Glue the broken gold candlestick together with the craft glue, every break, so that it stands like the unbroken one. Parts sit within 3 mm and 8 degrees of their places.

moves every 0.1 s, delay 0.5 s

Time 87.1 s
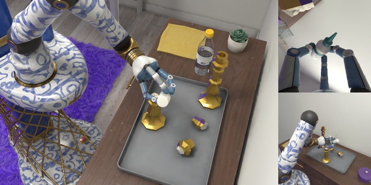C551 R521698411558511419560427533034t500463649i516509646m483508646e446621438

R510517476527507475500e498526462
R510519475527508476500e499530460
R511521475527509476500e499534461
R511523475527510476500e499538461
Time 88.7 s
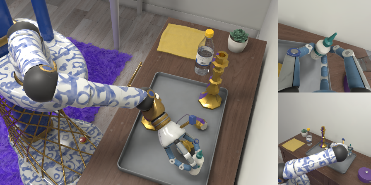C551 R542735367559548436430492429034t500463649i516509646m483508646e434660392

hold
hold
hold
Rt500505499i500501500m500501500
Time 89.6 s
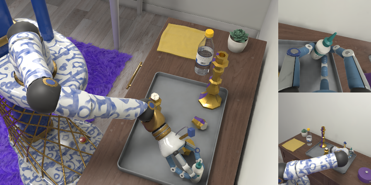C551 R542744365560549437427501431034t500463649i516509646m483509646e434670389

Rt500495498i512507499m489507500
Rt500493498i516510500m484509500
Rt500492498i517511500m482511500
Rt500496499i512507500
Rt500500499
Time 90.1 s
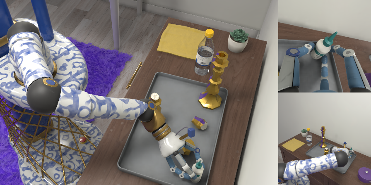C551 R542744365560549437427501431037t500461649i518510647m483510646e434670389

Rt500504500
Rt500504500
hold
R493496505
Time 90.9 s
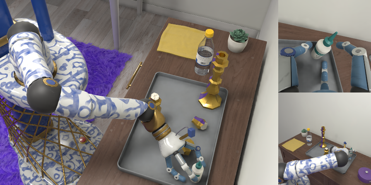C551 R542744365560549437427500431073t500454647i538522646m462522646e434670389

R463477502501487524500
R466479502501484526500
R471481504502482526500e496462524
R479483507502481525500e502477518
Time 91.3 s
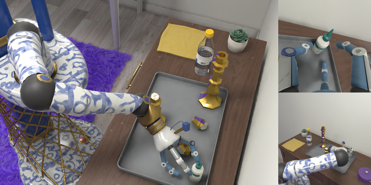C551 R536740370560551438429498430072t500456647i538522646m462522646e430664389

R486486509502479524500e506492508
R493490513502477523500e510507497
R499494517502475522500e515520488
R506497521503473521500
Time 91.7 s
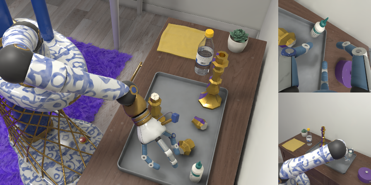C551 R523733371552567446443481420072t500456647i538522646m462522646e420641396

R512500523503471519500
R519503526502470518500
R524506529502469516500
R530508532501467514500
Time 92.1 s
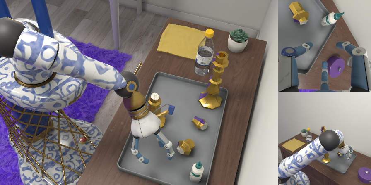C551 R514727374538584460477467408072t500456647i538522646m462522646e418631403

R533510533500466512500
R536511536500465510500
R537512537499464508500
R536512537497463506500
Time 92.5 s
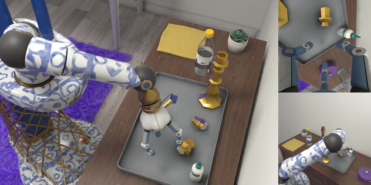C551 R519727384522595477531471409072t500456647i538522646m462522646e425638400

R534511536496463505500
R530509534495463503500
R524508532494464501500
R517508525494471500500
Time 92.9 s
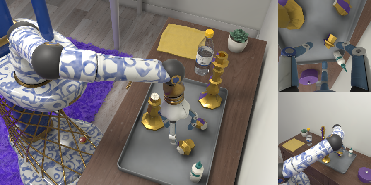C551 R533731398512598487575482436072t500456647i538522646m462522646e443650402

R510509516495481500500
R504509508497489499500
R501506504
R499503501499499499500
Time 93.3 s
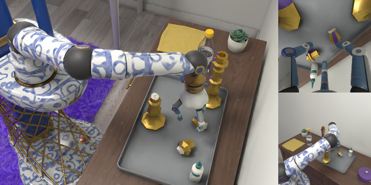C551 R546735411509599489597489479072t500456647i538522646m462522646e459659411

hold
hold
hold
R498500501
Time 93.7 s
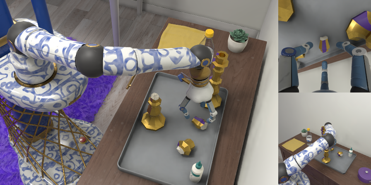C551 R554739420512598485598490518072t500456647i538522646m462522646e464662415

R498502501t500503499i498499500m502499500e508521501
R498510498500499500500t500506499i493496500m507496500e509537496
R498518495500499501500t500505500i491495500m509495500e507554493
R498518495t500504500i496498500m504498500e509548498
R498510497t500504500i496498500m504498500e508527504
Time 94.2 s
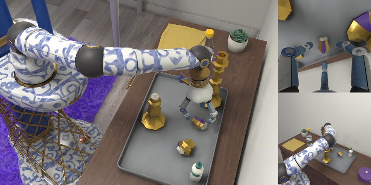C551 R554740420513598485598490519072t500456647i538522646m462522646e464663415

Rt500505500e507513507
Rt500503500i495497499m505497499
Ri499499500m501499500
Rt500503499i496498499m504498499
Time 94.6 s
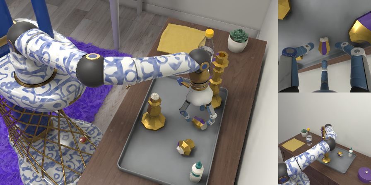C551 R554744419513598485597490521062t500461646i534519647m466519646e464673412

Rt500501500i501501500m499500500
hold
Ri502501501m498501501
hold
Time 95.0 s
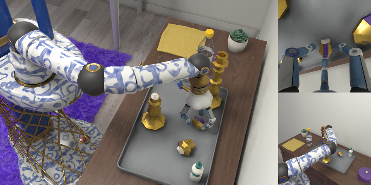C551 R554746418513598485597491520053t500465646i530517646m470517646e464677411

hold
R500505501500503499500
R501511500500506499500
R500512500500505499500
R499509501
R499505501500501499500
R499502501
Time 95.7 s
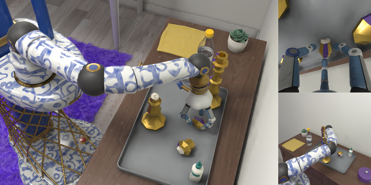C551 R554746418513598485597490520052t500466646i530517647m470517647e464677411

hold
hold
Rt500505500i495497500m505497500
Rt500510500i490494500m510494500
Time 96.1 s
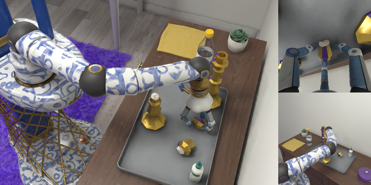C551 R555750418513598484598489514052t500466646i530517647m470517647e465679411

Rt500511500i489494500m511494500
Rt500511501i490494500m510494500
Rt500502499i496498498m503498498
Rt500504497i492495495m507496496
Rt500508495i488492493m512494493
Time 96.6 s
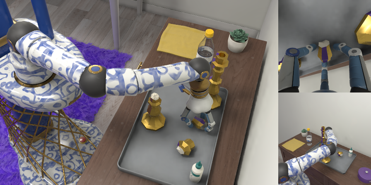C551 R555751417513598484598489514051t500467646i529517647m471517647e465680411

hold
Ri489493495m511495495
Rm510495496
hold
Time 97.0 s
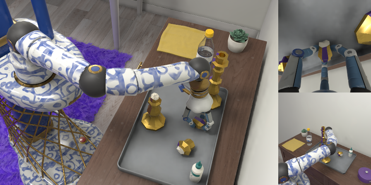C551 R555750417513598484598489514035t500475648i522513648m478512648e465680411

hold
R495486502498502500500
R492473503494504501500
R486468505489509501500
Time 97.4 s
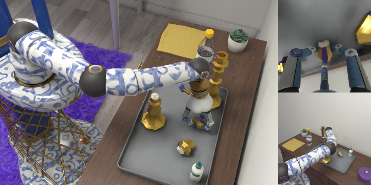C551 R555751417513598484598489514034t500475646i522512646m479512646e465680411

R482471507484513502500
R478470507481515502500
R477469507479515501500
R476467507478515500500
R476466508478515499500
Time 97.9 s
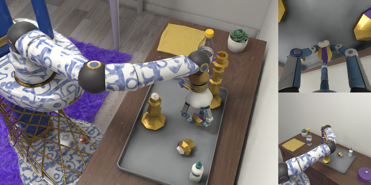C551 R553744418512597478599490510034t500475646i522512646m479512646e465676412

R477467508477515498500e512483531
R477468507477514498500e511480535
R477469508477514497500e510481537
R476471507477513496500e510485537
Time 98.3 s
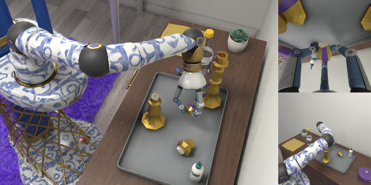C551 R545730419504586450599491492034t500475646i522512646m479512646e466664417

R476475507476512496500e509489537
R476479507476511495500e510495535
R476485506475510494500e511501533
R476491506475509494500e512507532
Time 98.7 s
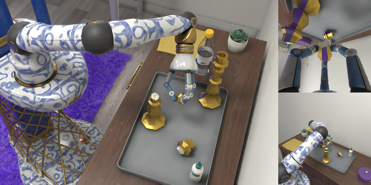C551 R535716420494566425595481477034t500475646i522512646m479512646e468653428

R477498506475508494500e514514531
R478505506477507494500e515518532
R482510504482504495500e514520527
R487511503488503497500e513521519
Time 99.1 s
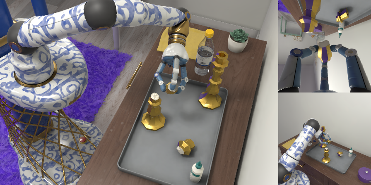C551 R526706422486541410590467471034t500475646i522512646m479512646e469643443

R492510502493502498500e511519511
R496507502497501499500e508515506
R497504502t500509496i489492495m509495496
R498502501500500500500
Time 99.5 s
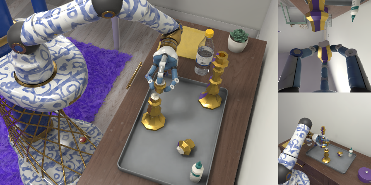C551 R516703423478506403582448478034t500475646i522512646m479512646e472644458

hold
hold
hold
hold
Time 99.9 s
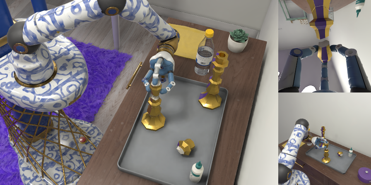C551 R514706424476497403581444481034t500475646i522512646m479512646e475647465

hold
R498501501
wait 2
R497505500499499500500
R497508500e507512502
R498508500499499500500e506512505
R498506501e505511504
R498505501e505510502
Re505509502
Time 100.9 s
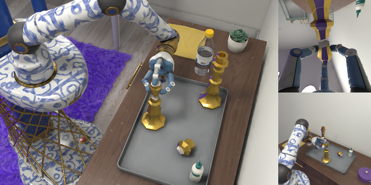C551 R514707424476497403581444481034t500475646i522512646m479512646e475648465

hold
hold
hold
hold
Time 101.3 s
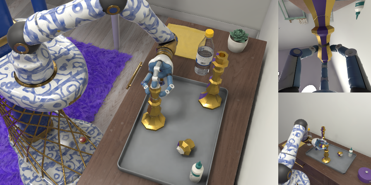C551 R513710423477496403581444483034t500475646i522512646m479512646e475649468

hold
R499501501
R499502501e504509502
R499502501e504509505
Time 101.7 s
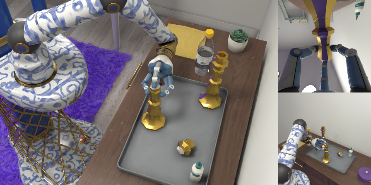C551 R513710423477496403581444483034t500475646i522512646m479512646e475649470

R499502501e504509504
Re504509502
R498503501
Re505511502
R499503501
R499503501e504510503
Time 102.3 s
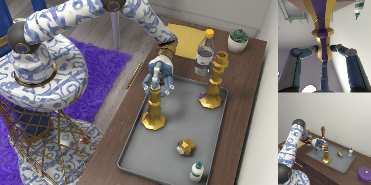C551 R513710423477496403581444483034t500475646i522512646m479512646e475649472

R499503501e504510503
hold
hold
hold
